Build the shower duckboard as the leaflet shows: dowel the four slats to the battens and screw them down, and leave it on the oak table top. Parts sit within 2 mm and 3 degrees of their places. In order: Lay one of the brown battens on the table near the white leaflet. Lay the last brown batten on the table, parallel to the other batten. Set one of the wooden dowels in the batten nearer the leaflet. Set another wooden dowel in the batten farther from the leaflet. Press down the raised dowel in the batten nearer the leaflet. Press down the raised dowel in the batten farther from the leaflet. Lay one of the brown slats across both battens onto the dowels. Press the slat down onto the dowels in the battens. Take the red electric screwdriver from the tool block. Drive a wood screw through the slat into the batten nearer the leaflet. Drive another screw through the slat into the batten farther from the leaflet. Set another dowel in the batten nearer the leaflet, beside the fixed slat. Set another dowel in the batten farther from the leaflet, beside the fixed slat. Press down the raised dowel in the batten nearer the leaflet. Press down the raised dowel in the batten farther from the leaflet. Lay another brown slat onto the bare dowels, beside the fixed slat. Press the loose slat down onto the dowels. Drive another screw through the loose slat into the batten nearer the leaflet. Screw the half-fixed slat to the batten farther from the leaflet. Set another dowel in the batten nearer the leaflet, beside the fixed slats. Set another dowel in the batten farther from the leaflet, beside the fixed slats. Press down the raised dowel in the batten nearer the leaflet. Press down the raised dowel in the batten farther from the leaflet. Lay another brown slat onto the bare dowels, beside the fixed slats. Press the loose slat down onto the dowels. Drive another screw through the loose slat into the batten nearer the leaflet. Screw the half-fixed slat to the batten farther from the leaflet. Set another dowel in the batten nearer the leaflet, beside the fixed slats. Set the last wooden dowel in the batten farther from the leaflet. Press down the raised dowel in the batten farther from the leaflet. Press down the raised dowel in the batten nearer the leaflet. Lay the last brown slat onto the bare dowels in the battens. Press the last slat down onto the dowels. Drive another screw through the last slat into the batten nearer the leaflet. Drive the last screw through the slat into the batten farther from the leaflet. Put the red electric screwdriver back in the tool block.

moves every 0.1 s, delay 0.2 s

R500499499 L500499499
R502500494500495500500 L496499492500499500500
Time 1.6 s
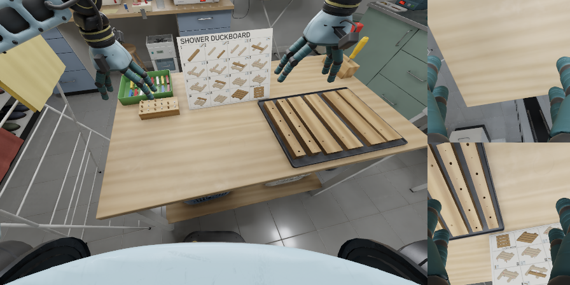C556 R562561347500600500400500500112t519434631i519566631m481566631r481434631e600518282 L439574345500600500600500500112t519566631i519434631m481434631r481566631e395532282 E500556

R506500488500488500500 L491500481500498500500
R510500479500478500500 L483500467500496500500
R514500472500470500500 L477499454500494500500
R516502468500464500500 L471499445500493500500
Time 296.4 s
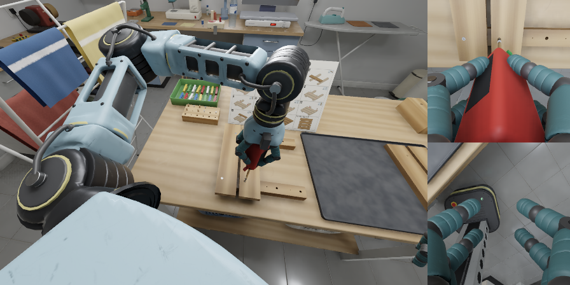C551 R615601250500600501566501425035t519474631i519526631m481526631r481474631e615556175 L527587308500600499599500486015t521515628i519484630m481485629r481518630e457537338 E537552

L499512501
hold
L498512501
L498512501
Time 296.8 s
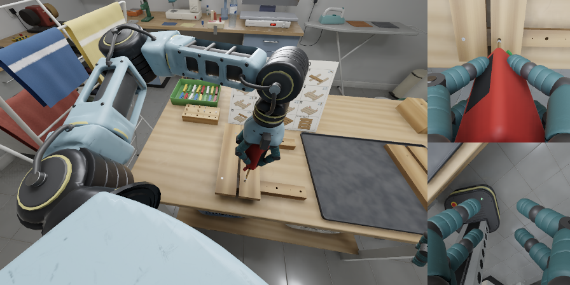C551 R615601251500600501566501425035t519474631i519526631m481526631r481474631e615556175 L528587308500600499599500486015t521515628i519484630m481485629r481518630e457537338 E537552

hold
L498512501
hold
L498512500
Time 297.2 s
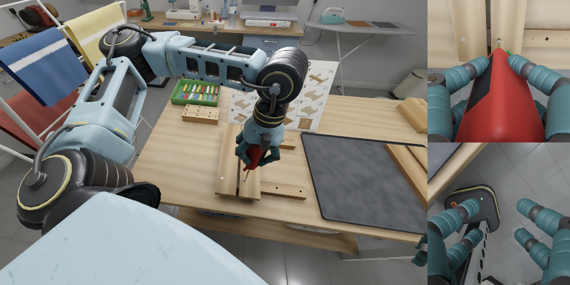C551 R615601251500600501566501425035t519474631i519526631m481526631r481474631e615556175 L528587308500600499599500486015t521515628i519484630m481485629r481518630e457537338 E537552

L498512500
hold
L498512501
L498512501
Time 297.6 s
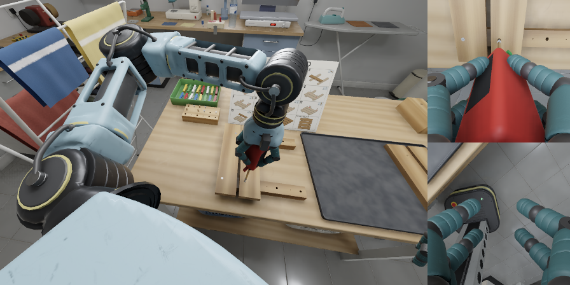C551 R615601251500600501566501425035t519474631i519526631m481526631r481474631e615556175 L528588308500600499599500486015t521515628i519484630m481485629r481518630e457537338 E537552

L498512501
hold
L498512500
L498512500
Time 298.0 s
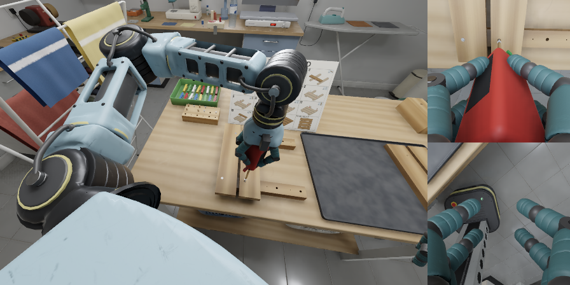C551 R615601251500600501566501425035t519474631i519526631m481526631r481474631e615556175 L528588308500600499599500486015t521515628i519484630m481485629r481518630e457537338 E537552

L498512500
L498512501
L498512501
L498512501
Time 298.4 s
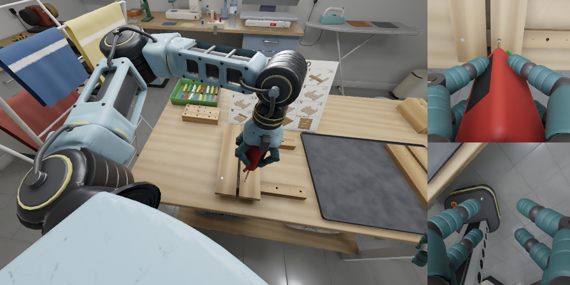C551 R615601251500600501566501425035t519474631i519526631m481526631r481474631e615556175 L528588308500600499599500487015t521515628i519484630m481485629r481518630e457538338 E537552

L498512500
L498512500
L498512500
L498512501
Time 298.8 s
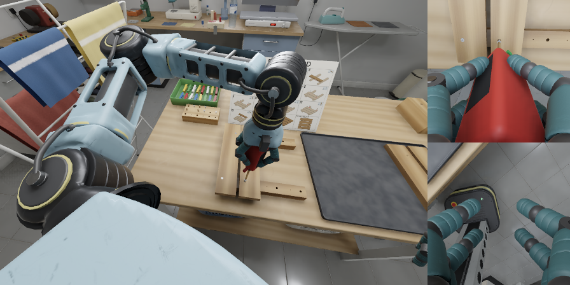C551 R615601251500600501566501425035t519474631i519526631m481526631r481474631e615556175 L528589308500600499599500487015t521515628i519484630m481485629r481518630e457538338 E537552

L498512501
L498513501
hold
hold
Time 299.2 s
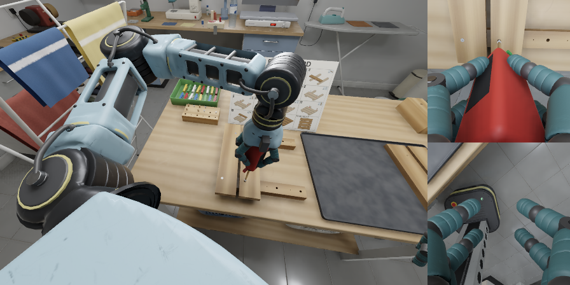C551 R615601251500600501566501425035t519474631i519526631m481526631r481474631e615556175 L528589308500600499599500487015t521515628i519484630m481485629r481518630e457538338 E537552

L498513500
hold
hold
L498513501
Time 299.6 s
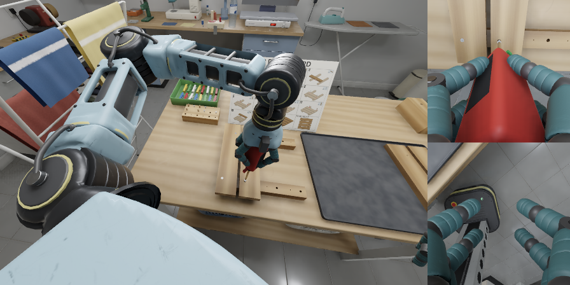C551 R615601251500600501566501425035t519474631i519526631m481526631r481474631e615556175 L528589308500600499599500487015t521515628i519484630m481485629r481518630e457538338 E537552

hold
L498513501
hold
L498513500
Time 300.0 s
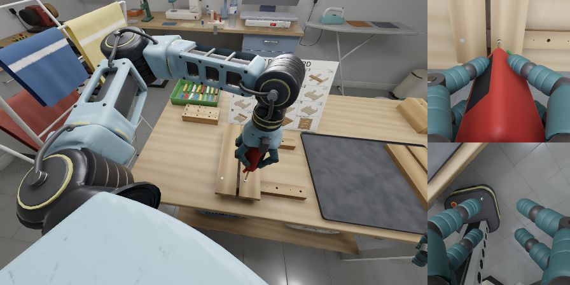C551 R615601251500600501566501425035t519474631i519526631m481526631r481474631e615556175 L528590308500600499599500487015t521515628i519484630m481485629r481518630e457538338 E537552

hold
hold
hold
L499512501
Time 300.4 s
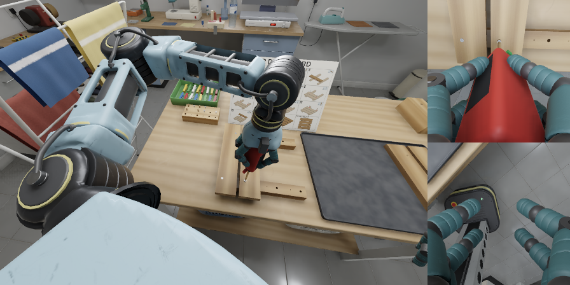C551 R615601251500600501566501425035t519474631i519526631m481526631r481474631e615556175 L528590308500600499599500487015t521515628i519484630m481485629r481518630e457538338 E537552

hold
hold
hold
hold
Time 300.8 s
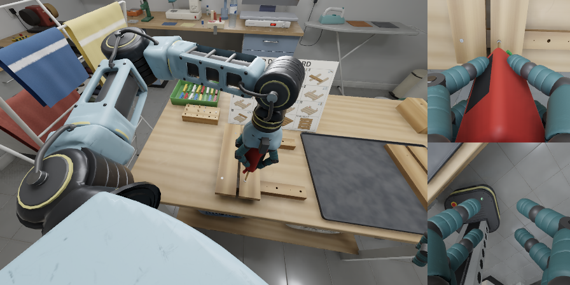C551 R615601251500600501566501425035t519474631i519526631m481526631r481474631e615556175 L528590308500600499599500487015t521515628i519484630m481485629r481518630e457538338 E537552

hold
L498511500
hold
L498511500
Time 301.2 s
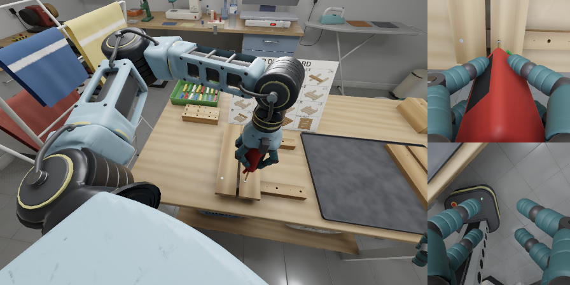C551 R615601251500600501566501425035t519474631i519526631m481526631r481474631e615556175 L528591308500600499599500487015t521515628i519484630m481485629r481518630e457539338 E537552

hold
L498511500
hold
L498511500
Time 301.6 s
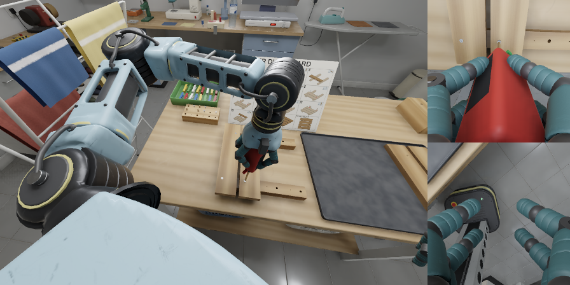C551 R615601251500600501566501425035t519474631i519526631m481526631r481474631e615556175 L528591308500600499599500487015t521515628i519484630m481485629r481518630e457539338 E537552

L498512501
hold
hold
L498512500
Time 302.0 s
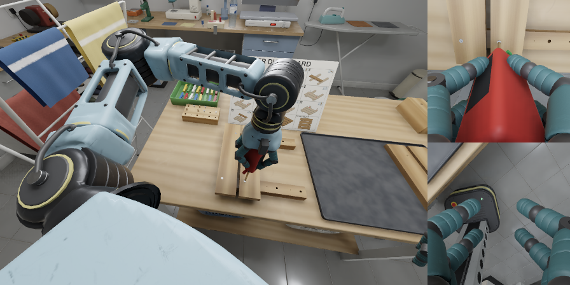C551 R615601251500600501566501425035t519474631i519526631m481526631r481474631e615556175 L528591308500600499599500487015t521515628i519484630m481485629r481518630e457539338 E537552

L498512500
L498512500
hold
L498513500
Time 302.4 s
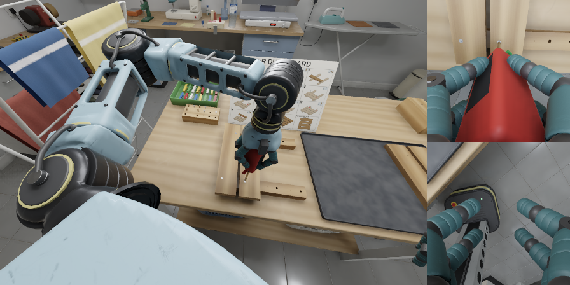C551 R615601251500600501566501425035t519474631i519526631m481526631r481474631e615556175 L528591308500600499599500487015t522515628i519484630m481485629r481518630e457539339 E537552

hold
hold
L498513501499503501500
hold
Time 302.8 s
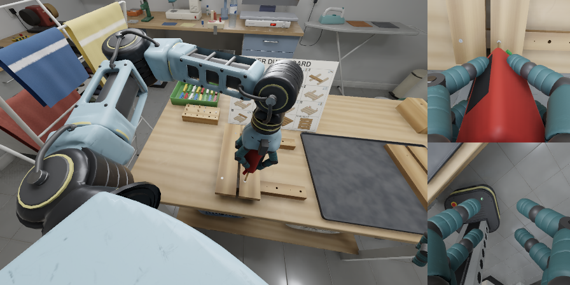C551 R615601251500600501566501425035t519474631i519526631m481526631r481474631e615556175 L528592308500600499599500488015t522515628i519484630m481485629r481518630e457539339 E537552

L498514501
hold
hold
L498515500
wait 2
L498515501 E494500
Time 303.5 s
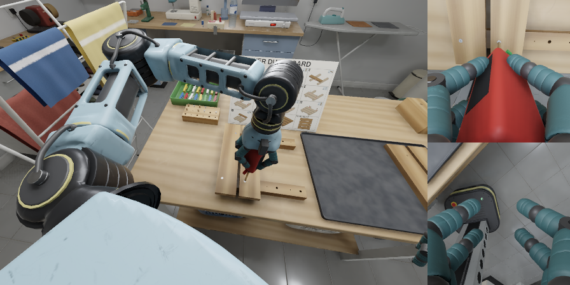C551 R616601251500600501566501425035t519474631i519526631m481526631r481474631e615556175 L528592308500600499599500488015t522515628i519484630m481485628r481518630e457539339 E537552

E477500
E450500
E420500
E391500
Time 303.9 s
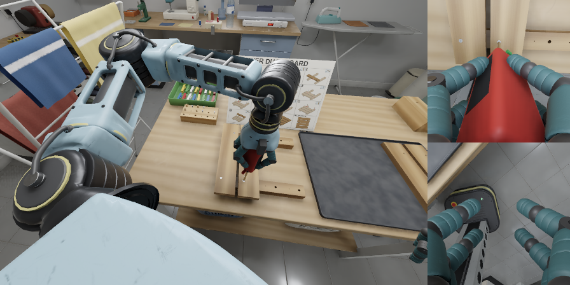C551 R614601256500600501570501429035t519474631i519526631m481526631r481474631e618556181 L524592309500600500600500493015t522515628i519484630m481485628r481518630e452539336 E534552

E367500
E349500
E338500
E335500
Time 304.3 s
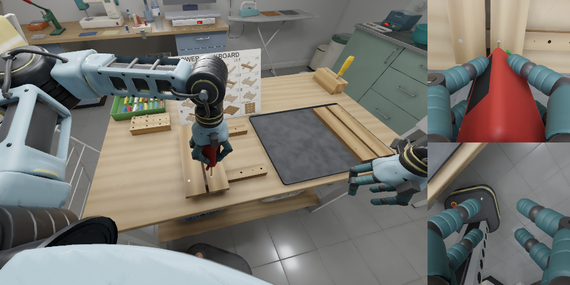C551 R590601305499600501595501468035t519474631i519526631m481526631r481474631e628556240 L486592311501600500592500539015t522515628i519484630m481485628r481518630e409539302 E507552

E340500
E353500
E373500
E399500
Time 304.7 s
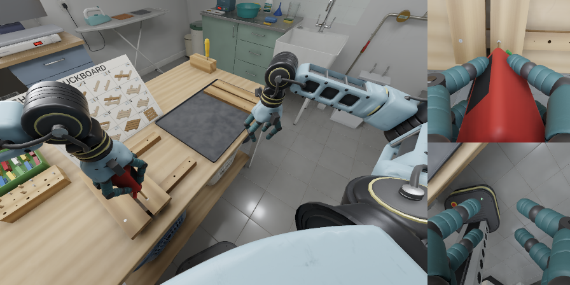C551 R521601345499600500593501538035t519474631i519526631m481526631r481474631e592556320 L438592282501600500545500590015t522515628i519484630m481485628r481518630e385539226 E467552

E429500
hold
hold
hold
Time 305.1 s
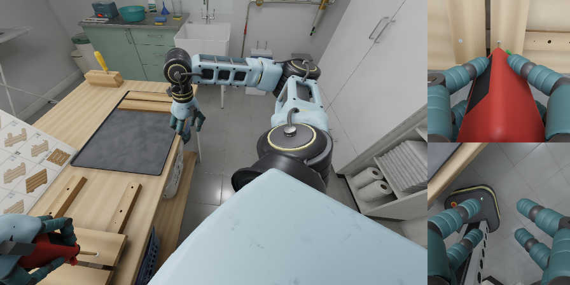C551 R472601343499600500569501573035t519474631i519526631m481526631r481474631e547556349 L422592251500600500503500600015t522515628i519484630m481485628r481518630e398539178 E442552

hold
hold
hold
hold
L499507498
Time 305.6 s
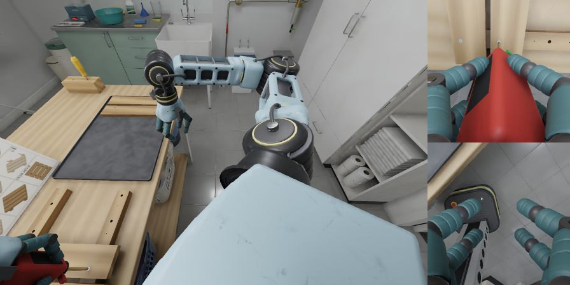C551 R468601342499600499566501575035t519474631i519526631m481526631r481474631e543556351 L422592248500600500500500600015t522515628i519484630m481485628r481518630e400539174 E440552

L499499498
L500490498
L503480499500504499500
L510469499500509500500
L517466499500515501500e503482507
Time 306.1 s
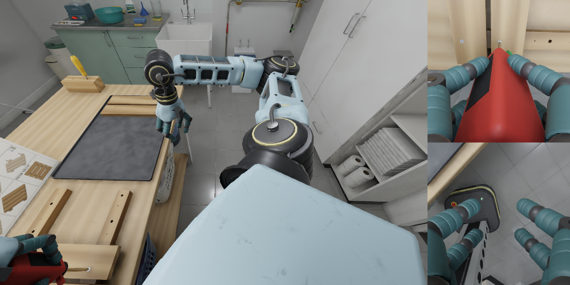C551 R468601342500600499566501575035t519474631i519526631m481526631r481474631e544556350 L423590247502600500501500600015t521515629i519484630m481485629r481518630e401539174 E440552

L520468499500519501500
L519472500500519501500
L515478500500516500500
L510484499500511500500
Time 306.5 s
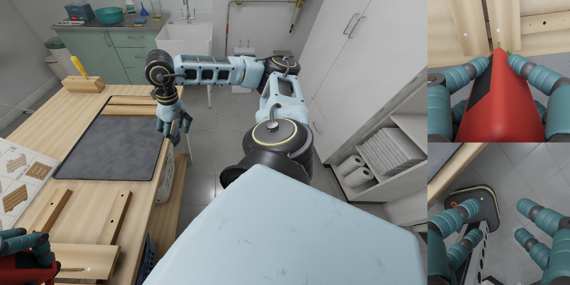C551 R468601342499600499566501575035t519474631i519526631m481526631r481474631e544556350 L428578248500600500521500598015t521515629i519484630m481485629r481518630e402533177 E440552

L506491499500506500500
hold
L502498498500501500500
hold
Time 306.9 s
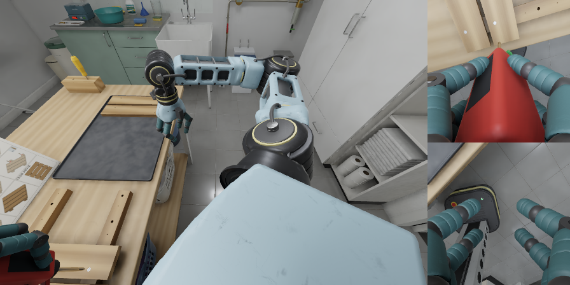C551 R468601342499600499566501575035t519474631i519526631m481526631r481474631e544556350 L431574248500600500531500595015t521515629i519484630m481485629r481518630e403531178 E440552

hold
B500500501
B499500508
B497500521
B494501536
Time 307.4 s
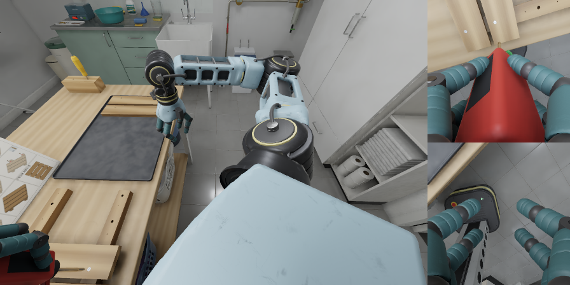C551 R468601342499600499566501575035t519474631i519526631m481526631r481474631e544556350 L431574248500600499532500595015t521515629i519484630m481485629r481518630e403531178 E440552

B491501549
B490501559
B489501567
B488501571
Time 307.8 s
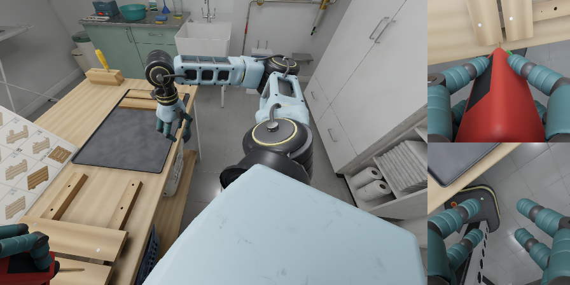C551 R469601341499600499566501575035t519474631i519526631m481526631r481474631e547556350 L431574248500600499532500595015t521515629i519484630m481485629r481518630e401531180 E440552

L500500500 B488501572
B489501570
B490501564
B491500554
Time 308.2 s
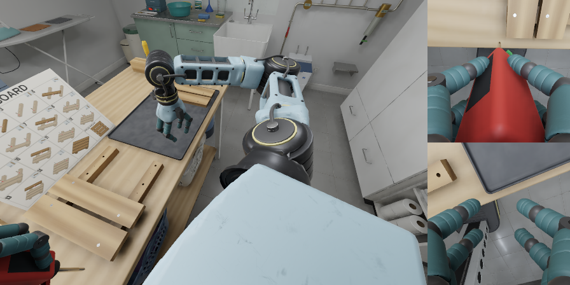C551 R468601342500600499566501575035t519474631i519526631m481526631r481474631e547556350 L431574248500600500532500595015t521515629i519484630m481485629r481518630e401531181 E440552

B493500542
B495501528
B498501513
B501503509
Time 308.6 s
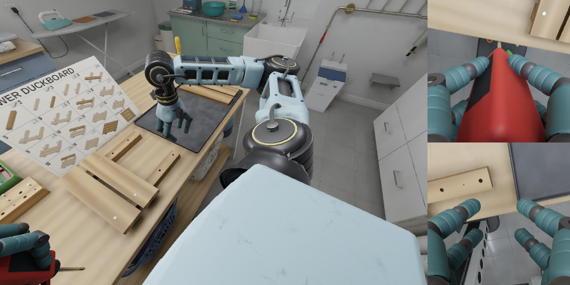C551 R468601342500600500566501575035t519474631i519526631m481526631r481474631e544556351 L431574248500600500532500595015t521515629i519484630m481485629r481518630e402531178 E440552

B503510518
B505518533
B507526546
B508532558
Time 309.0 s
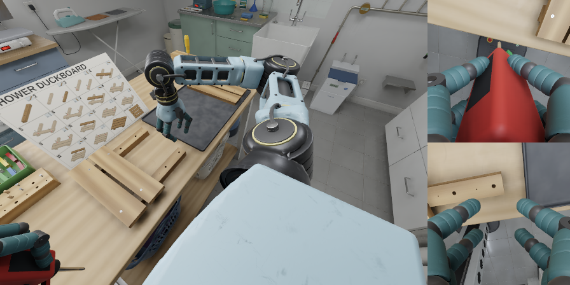C552 R468602341499600499566501575035t519474631i519526631m481526631r481474631e545556349 L431574248500600499532501595015t521515629i519484630m481485629r481518630e401531179 E440552

B509537566
B509540571
B510541572
B509539570
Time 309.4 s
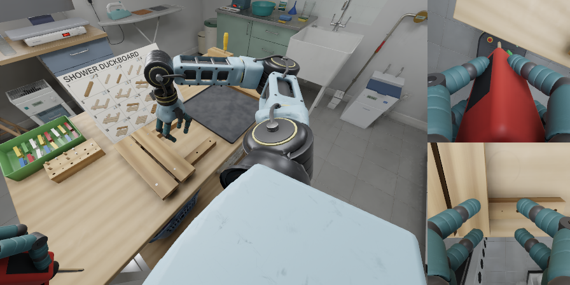C551 R468601341500600499566501575035t519474631i519526631m481526631r481474631e549556351 L431574248500600500531500595015t521515629i519484630m481485629r481518630e403531182 E440552

B508535565
B507530556
B507524544
B505517530
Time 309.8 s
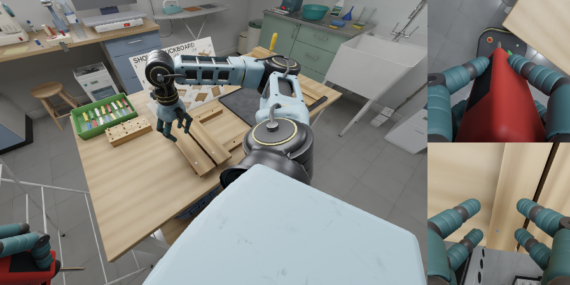C551 R469601342500600500566501575035t519474631i519526631m481526631r481474631e549556351 L431574248500600500532500595015t521515629i519484630m481485629r481518630e404531182 E440552

B502508515
hold
hold
L503498501
